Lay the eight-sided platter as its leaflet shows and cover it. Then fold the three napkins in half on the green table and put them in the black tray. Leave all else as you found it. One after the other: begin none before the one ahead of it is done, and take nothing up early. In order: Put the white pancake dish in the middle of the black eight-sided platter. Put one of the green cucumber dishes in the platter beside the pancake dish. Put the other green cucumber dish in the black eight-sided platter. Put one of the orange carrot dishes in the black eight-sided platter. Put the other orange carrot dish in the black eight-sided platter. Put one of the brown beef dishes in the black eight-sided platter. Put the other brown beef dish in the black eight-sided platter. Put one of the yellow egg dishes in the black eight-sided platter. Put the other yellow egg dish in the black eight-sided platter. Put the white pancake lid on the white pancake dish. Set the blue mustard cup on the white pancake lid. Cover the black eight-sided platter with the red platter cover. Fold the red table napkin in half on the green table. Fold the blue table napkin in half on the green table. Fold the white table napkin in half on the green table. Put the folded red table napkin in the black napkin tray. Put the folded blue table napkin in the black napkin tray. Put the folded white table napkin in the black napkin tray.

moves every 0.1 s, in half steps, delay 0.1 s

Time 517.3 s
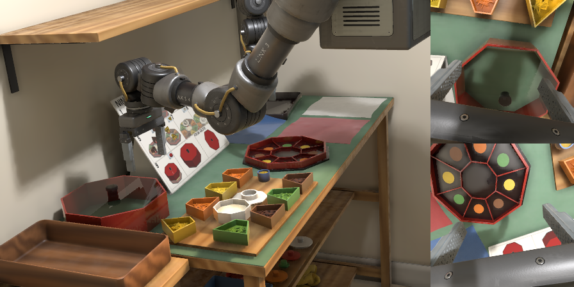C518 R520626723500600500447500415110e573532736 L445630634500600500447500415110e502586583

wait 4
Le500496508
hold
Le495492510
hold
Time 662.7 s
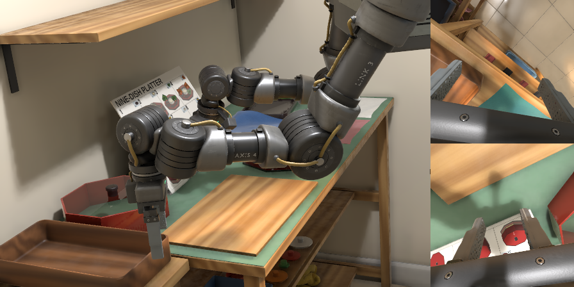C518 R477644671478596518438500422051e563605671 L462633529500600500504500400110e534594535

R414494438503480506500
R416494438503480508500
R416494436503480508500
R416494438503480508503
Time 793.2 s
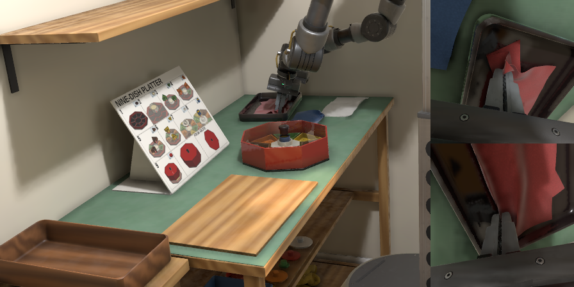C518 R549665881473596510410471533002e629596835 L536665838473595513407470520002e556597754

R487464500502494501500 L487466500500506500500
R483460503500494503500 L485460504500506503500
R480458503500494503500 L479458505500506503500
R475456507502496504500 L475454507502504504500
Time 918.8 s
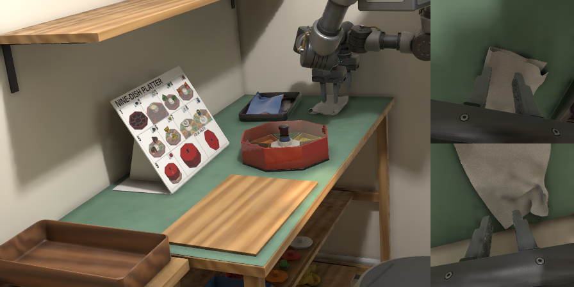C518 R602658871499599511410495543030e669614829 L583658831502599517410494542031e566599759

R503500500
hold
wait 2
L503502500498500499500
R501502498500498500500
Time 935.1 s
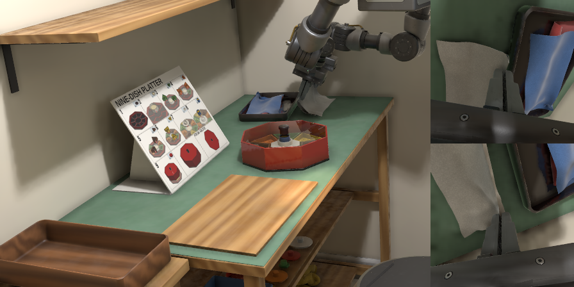C518 R574654876472595515413468537002e649612819 L557654836464591520416459535002e556595758

R477500500500496500500 L486500499500498497500
R472498500500496500500 L478498498500496497500
R466498501498496499500 L476498498498496496500
R465496502498494499500 L473498499498496496500
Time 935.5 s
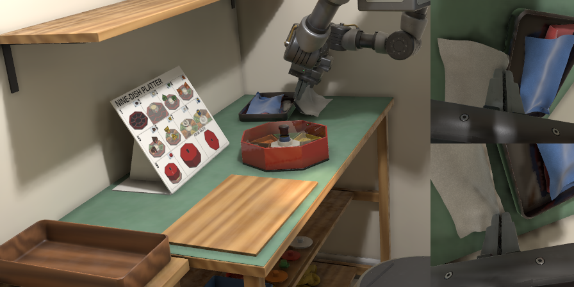C518 R569654876472595515412468535002e646610821 L553654836465592519414461534002e555595758

R466498501 L472498500500496497500
R466498501499496502500 L472498500500494497500
R463498501499496502500 L472498500500496497500
R462498503500494500500 L469498501500496497500
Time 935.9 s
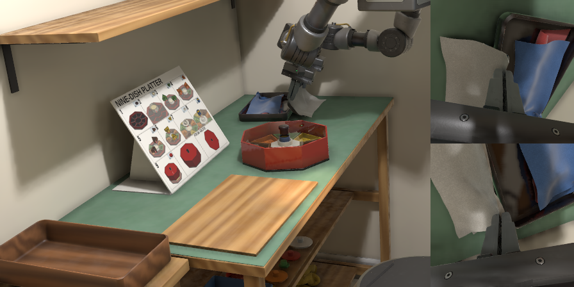C518 R562653876471595513411469533002e640608822 L548653836467593517412463531002e553594758

R462500503500496500500 L465500502500496497500
R459500503499496502500 L463500501500496497500
R458498505499496502500 L463500501500496497500
R459498503 L463500501
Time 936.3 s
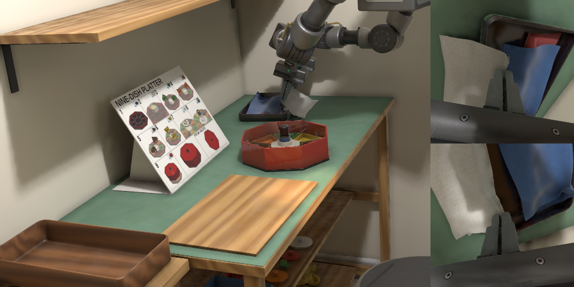C518 R554654877471595511410469530002e633604824 L541653836469594516411465529002e550592759

R461498504500496500500 L463498504500496497500
R461500504 L465500502
R462500506 L466500504500498497500
R465502505499498502500 L468502505
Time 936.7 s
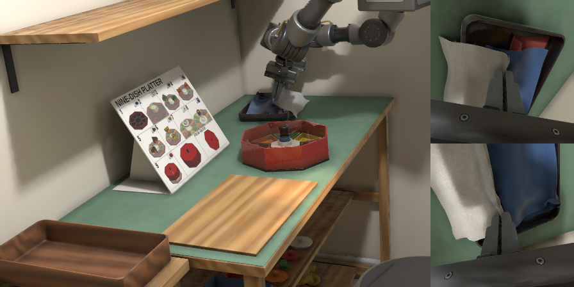C518 R547653878471595510409469528002e625599827 L534653837470594515410467527002e546589759

R467502507 L467502507
R469502506 L468504505498500499500
R469502506 L469502506
R474502507 L474502507
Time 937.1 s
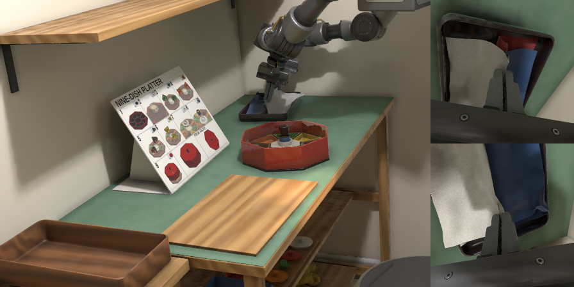C518 R539654879470595509409469527002e619594830 L526654838471595514409468527002e543586761

R478502505 L478502505
R483502505 L485502503
R490500502 L490500502
L496500502501500498500
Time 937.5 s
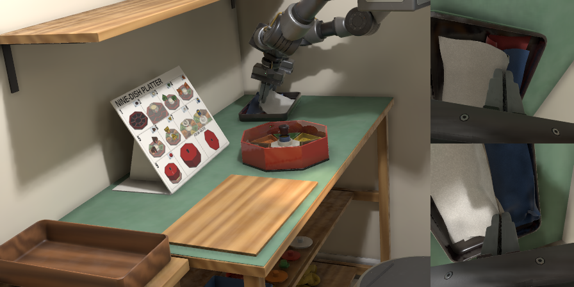C518 R535655880470595509409469527002e614590832 L522654839471595514409468527002e542583762

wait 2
R500500500
hold
R497500500 L497500500
R494504501 L494504501
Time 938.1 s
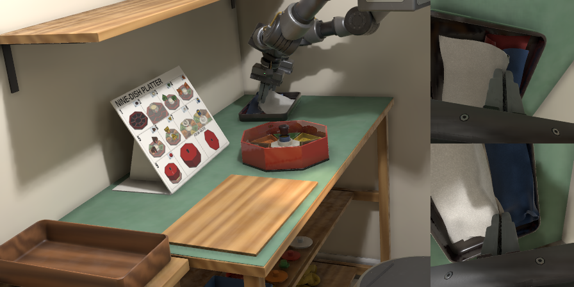C518 R534655880470595509409468527002e614589832 L522655839472595514409469527002e541583762

R490508502 L492508501
R488512503 L490514502
R486514504 L489514504
R486514504 L486514504
